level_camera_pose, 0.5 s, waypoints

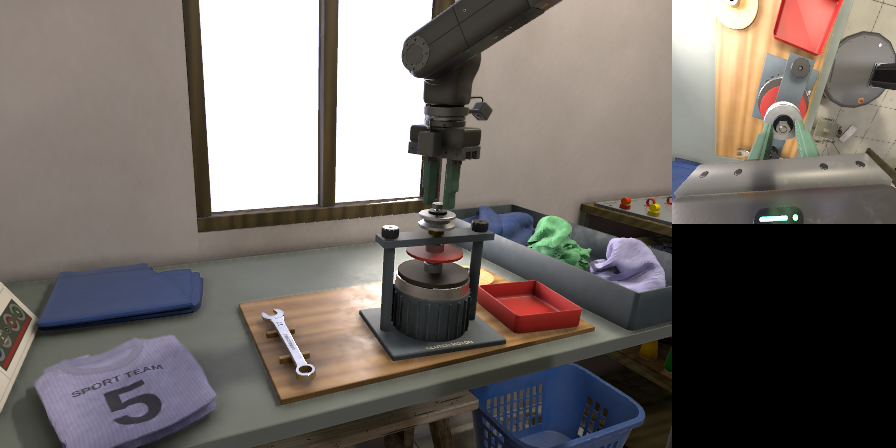R 176 170 754, 0 100 0, 62 0 -78, 31. Base. Camera 423, 0 28 96, 100 -2 0
R544543438500600500562500422031 B500500500

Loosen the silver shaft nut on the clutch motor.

R544542439500600500465500406031
